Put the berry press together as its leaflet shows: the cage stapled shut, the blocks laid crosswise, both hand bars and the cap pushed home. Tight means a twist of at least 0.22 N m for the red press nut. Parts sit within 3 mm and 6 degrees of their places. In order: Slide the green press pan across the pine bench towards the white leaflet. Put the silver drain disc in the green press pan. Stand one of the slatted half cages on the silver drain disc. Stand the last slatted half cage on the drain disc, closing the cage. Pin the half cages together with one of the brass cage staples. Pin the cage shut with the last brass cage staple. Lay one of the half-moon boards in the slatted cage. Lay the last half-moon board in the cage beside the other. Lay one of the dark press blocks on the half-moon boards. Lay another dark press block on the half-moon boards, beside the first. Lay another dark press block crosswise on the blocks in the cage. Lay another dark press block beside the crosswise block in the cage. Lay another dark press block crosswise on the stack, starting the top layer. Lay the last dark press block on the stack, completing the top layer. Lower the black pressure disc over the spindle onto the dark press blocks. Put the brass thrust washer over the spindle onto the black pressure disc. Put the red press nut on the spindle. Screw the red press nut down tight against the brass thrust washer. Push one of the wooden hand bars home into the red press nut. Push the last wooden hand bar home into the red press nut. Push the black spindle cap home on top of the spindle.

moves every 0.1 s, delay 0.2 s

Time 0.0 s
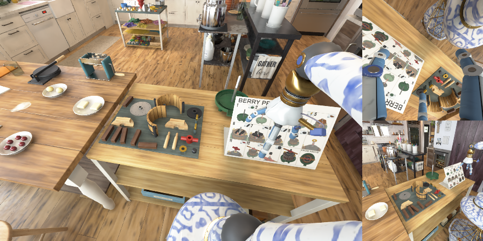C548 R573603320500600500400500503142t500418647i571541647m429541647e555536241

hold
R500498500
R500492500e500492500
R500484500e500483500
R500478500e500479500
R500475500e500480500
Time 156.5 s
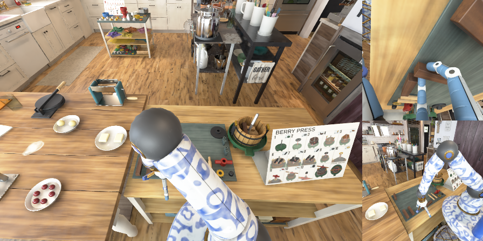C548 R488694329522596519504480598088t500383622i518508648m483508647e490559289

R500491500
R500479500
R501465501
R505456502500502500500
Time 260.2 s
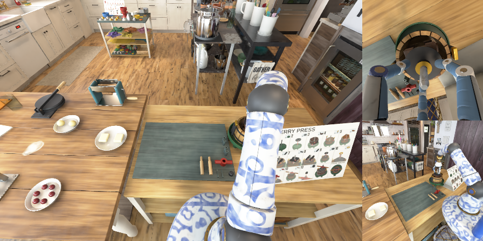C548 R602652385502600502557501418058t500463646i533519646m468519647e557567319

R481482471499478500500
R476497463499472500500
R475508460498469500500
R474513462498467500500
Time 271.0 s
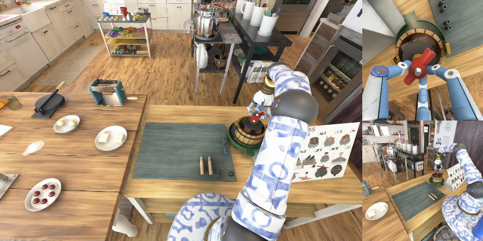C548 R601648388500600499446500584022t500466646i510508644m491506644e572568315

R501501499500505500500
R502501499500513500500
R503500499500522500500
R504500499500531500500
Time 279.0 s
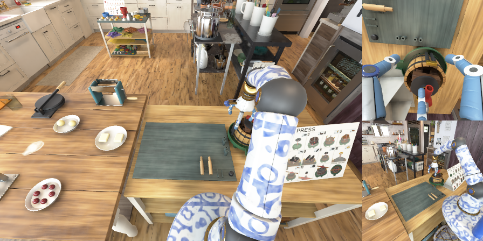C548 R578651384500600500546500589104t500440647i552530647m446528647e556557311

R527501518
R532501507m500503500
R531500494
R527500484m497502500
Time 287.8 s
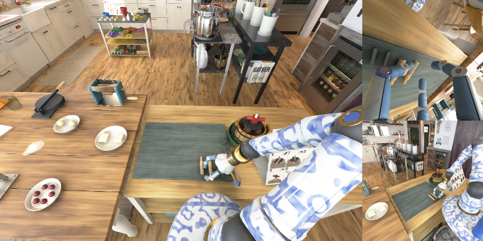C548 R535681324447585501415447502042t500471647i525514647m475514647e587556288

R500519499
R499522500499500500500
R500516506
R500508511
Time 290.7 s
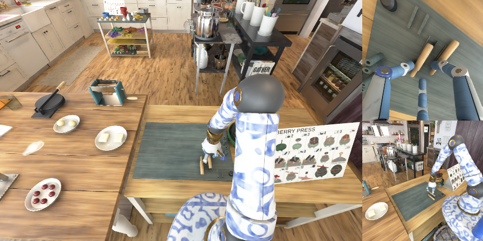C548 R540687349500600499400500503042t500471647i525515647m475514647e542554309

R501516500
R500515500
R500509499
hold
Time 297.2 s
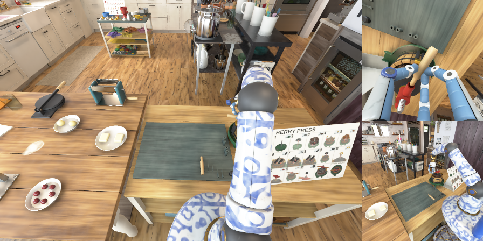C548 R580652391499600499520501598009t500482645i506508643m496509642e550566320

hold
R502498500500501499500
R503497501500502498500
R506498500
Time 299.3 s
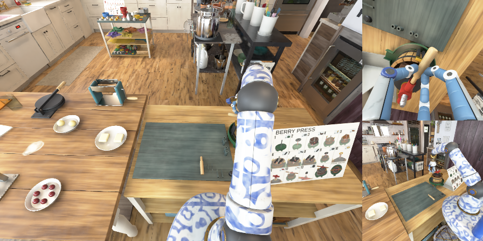C548 R581650391501600499521500598009t500482645i506508643m496509642e549565319

hold
R501499500
R506499499
R510499498
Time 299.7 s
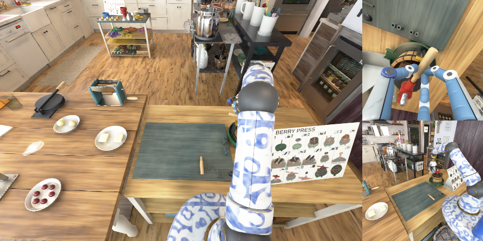C548 R581650391501600499521501598009t500482645i506508643m496509643e549565319

R512499498
R513499497
R514499497i474481476m522481477
R513499498
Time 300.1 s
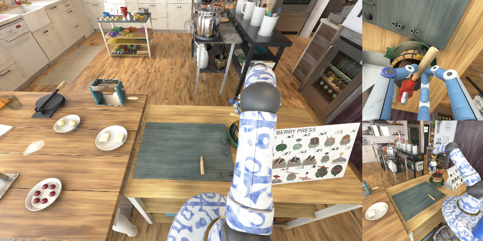C548 R584650391500600499521501598009t500482645i507508643m497508642e552565319

R509499498t500525485i473481474
Rt500516490i474487477m523486479
R499501500500500500500t500516491
Rt500492507i502504505m495503506
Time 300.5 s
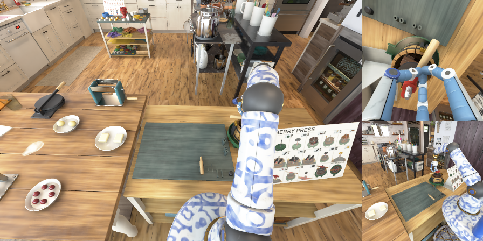C548 R588649390501600499522500598000t500492640i506501642m497502641e553566320

Rt500493506
Rt500496505i501503504m497502505
R502504500t500502501i498502502m499501503
R504504500t500505500i497501501m500500502
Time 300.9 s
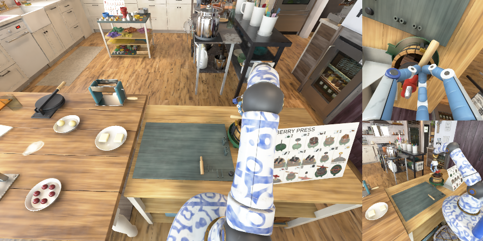C548 R588649390501600500522500598002t500486646i508502645m495502644e553566320

R504504500t500505500i496501501m501500502
R503505500t500505500i495501501
Rt500506499
R501501501500500500500t500510495i488498494m507496496
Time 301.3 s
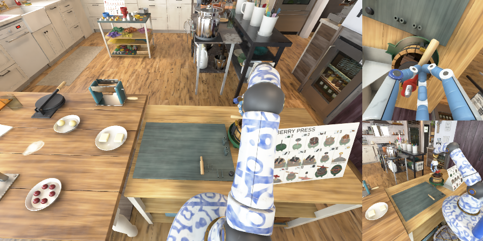C548 R588648390500600500521500598000t500489648i509501647m496502645e553566320

Rt500521487i474490482m522487483
Rt500529480i465484469m531482470
R500501500t500524484i471486476m526484476
Rt500522485i473487477m524485478
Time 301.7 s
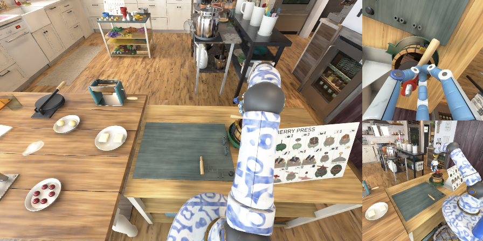C548 R588648390500600500522500598000t500492647i507501646m497502646e553566319

R501501501t500523485i472487476m525484477
R503501500t500524484i471486475m526484476
R504501500i470486474m527483475
Rt500525483i469485473m528483474
Rt500526482i468485472m529482473
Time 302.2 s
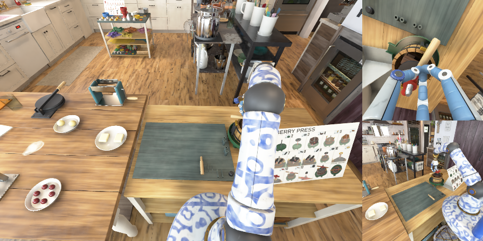C548 R589648390500600500522500598000t500493646i507500646m497502645e554566319

Rt500527482i467485471m530482472
Rt500527481i466484470m530481471
R501501500t500528480i465484469m531481470
R503501500i465483467m532481468
R504501500t500529478i464483466m532480467
hold
Rt500529479
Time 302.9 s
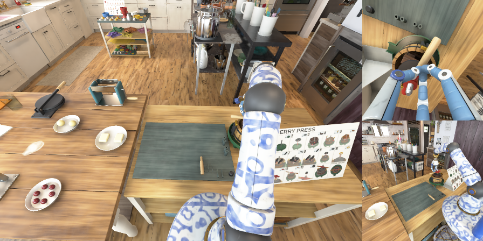C548 R590648390500600500522500598000t500493646i507500646m498503645e554566319

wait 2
R502501500
R504501500
hold
Rm532480467
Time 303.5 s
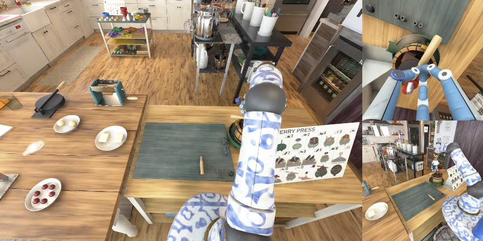C548 R590648390500600500521500598000t500493646i507500646m498503645e554566319

hold
hold
R503501500
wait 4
R504501500
hold
hold
R500497501t500526481i467485470m529482471
R496493503t500510491i483494486m512491487
R489492506500499500500t500488499i507508498m488505499
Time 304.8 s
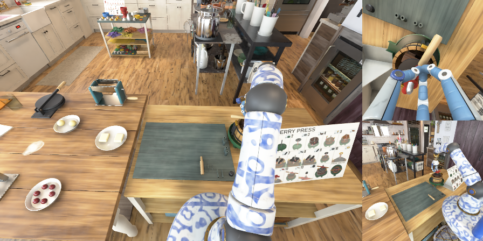C548 R591648390500600500521500598000t500493646i507500646m498503645e555566320

R483494509500498500500t500479501i518514501m478512502
R480497511500498500500
R480498511
R480498510500499500500t500496500
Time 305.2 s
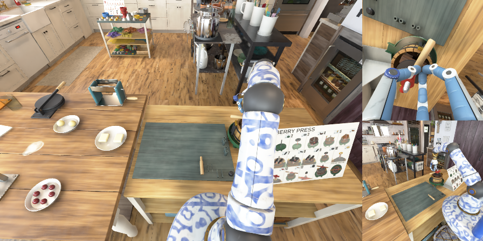C548 R586645392500600500520500598013t500483645i512506644m489506644e553566320

R480500509
R479501508
R479501508m499500500
R481503507
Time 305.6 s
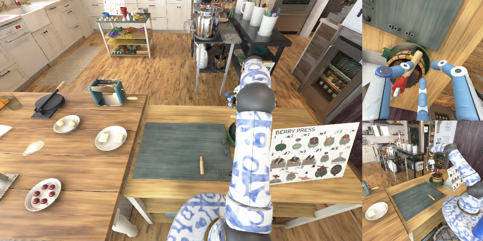C548 R577645397500600499519501598041t500471647i525514647m476514647e549568322

R485506506
R491510503
R497513501
R500514500
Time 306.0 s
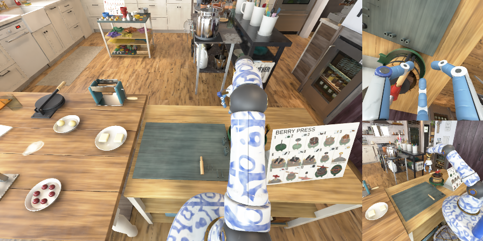C548 R569646400500600499519501598042t500471647i525514647m475514647e546570323

R501513500
R500508500
hold
hold
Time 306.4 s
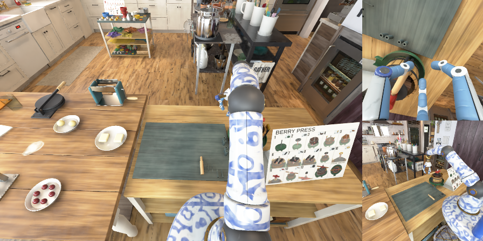C548 R568652400500600499519501598042t500471647i525514647m475514647e545571325

hold
R504500498
R507500497
R507499498
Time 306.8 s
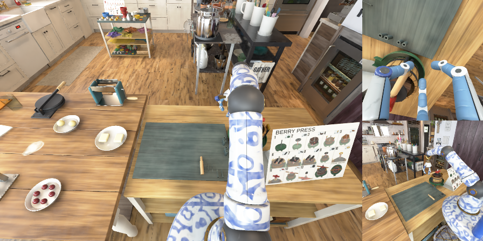C548 R568653400500600500519500598042t500471647i525514647m475514647e545572325

R505499499
R504499499
R505499498
R505499498
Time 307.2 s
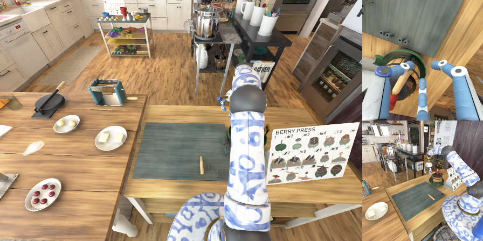C548 R571653399500600500519500598042t500471647i525514647m475514647e547571324

R505499499
hold
hold
hold
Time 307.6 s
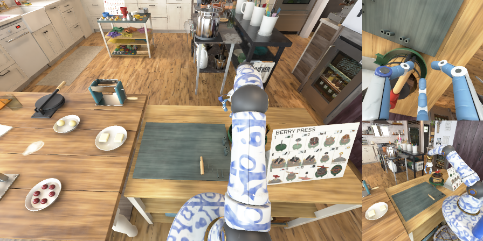C548 R573652399500600500519500598042t500471646i525514647m475514647e548571324

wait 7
R504500499
R505500499
R505500499
hold
Rt500500501
hold
hold
hold
hold
Rt500499500
hold
hold
Rt500500499
hold
R501496500
R498490500
R496478498500498500500
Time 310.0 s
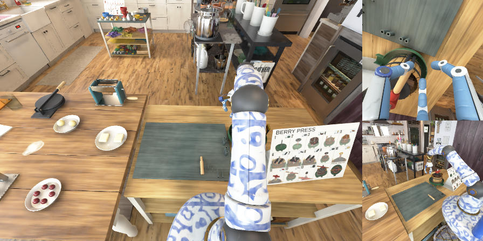C548 R573653399500600500519501598042t500471646i525514647m475514647e548571324

R494468494499495500500
R485482479499485501500
R474505462498475503500
R470516453498470504500
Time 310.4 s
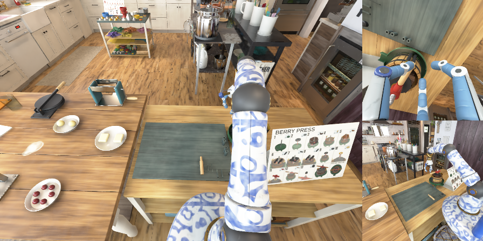C548 R571644398500600499516501599042t500471646i525514647m475514647e547567322

R470519452498469504500
R470519453498468504500
R469519453498469504500
R469519453498469505500
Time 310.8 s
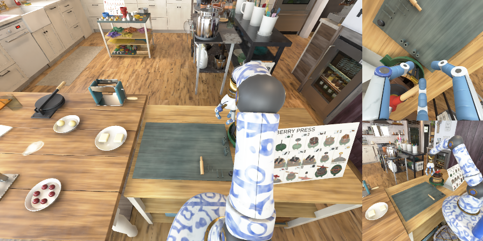C548 R559649379496600497474502596042t500471646i525514647m475514647e543553309

R470519453499469505500
R470519453499469505500
R470519452499470506500
R470519453500470507500
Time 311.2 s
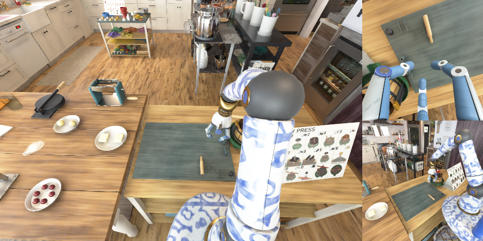C548 R545657358492599493431500573042t500471646i525514647m475514647e542546298

R470519454500470507500
R471521455501471506500
R473525458501473506500e496500501
R482528472500482505500
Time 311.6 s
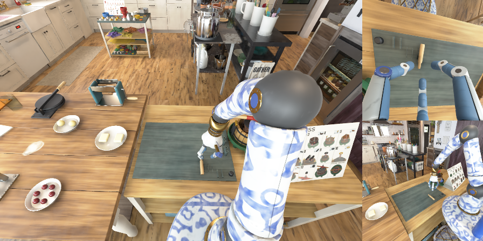C548 R531666337487599489406492534042t500471646i525514647m475514647e542542292

R492529488500492502500
R499524497
R500516499
R500509500
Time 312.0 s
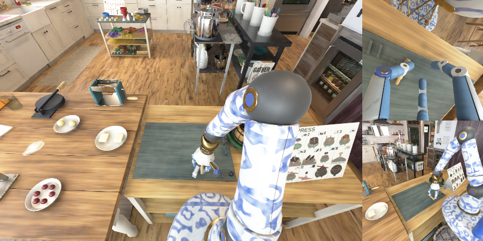C548 R523678325485598486401486506042t500471646i525514647m475514647e541545297

R500505500500500500500
hold
hold
hold
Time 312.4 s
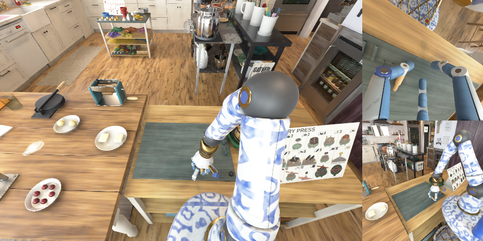C548 R523684324485598486401485506042t500471646i525514647m475514647e542548301

R500506500
R500513500
R500519500
R500522500501500500500
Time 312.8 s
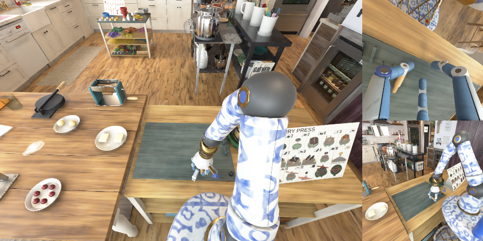C548 R523686324485598486401485506042t500471646i525514647m475514647e542549303

R500516505
R501508511
R501503514
R501500516
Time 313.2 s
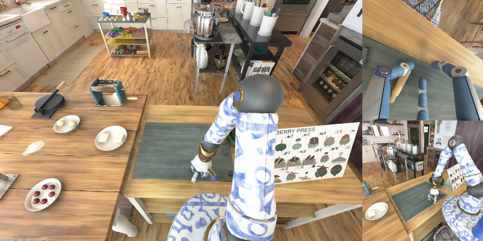C548 R523693326485598486401485506042t500471646i525514647m475514647e542554310

R501500517
R500500516
R500500509
R500499503
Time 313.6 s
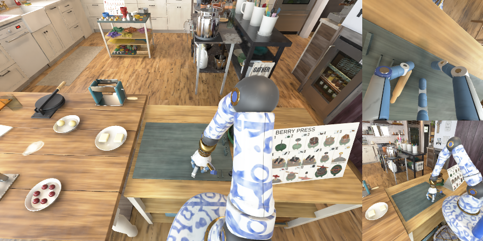C548 R523694333485598486401485506042t500471646i525514647m475514647e542557312

hold
R500498500
R500490500
R501482502501500499500
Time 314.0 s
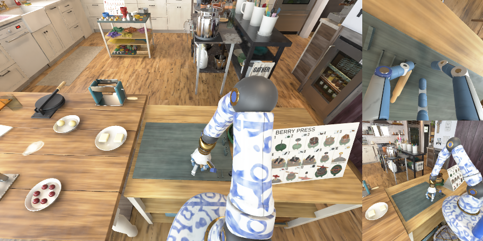C548 R523694334485598486401485506042t500471646i525514647m475514647e542557313

R505485515504500496500
R509492528507499492500
R510497529507499491500
R508499522506499493500
